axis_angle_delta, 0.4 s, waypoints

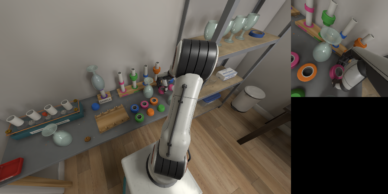R 553 -302 76, -14 0 -99, 99 -2 -14, 59, tips 22 26 177, 34 105 178, 9 106 178, -14 57 86, -30 57 77. Base. Camera 11 121 763, 58 -28 -76, -44 -90 0

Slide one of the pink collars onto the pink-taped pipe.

position: 0.0 0.0 0.5; rotation: 0.63 0.77 0.14 0.3; gripper: 4.4; thumb: 0.1 1.7 -0.3; index: -0.1 -0.8 -0.2; middle: 0.0 -1.0 -0.2; ring: -0.1 0.2 -0.6; little: -0.1 0.2 -0.5
base: 0.0 0.0 0.0
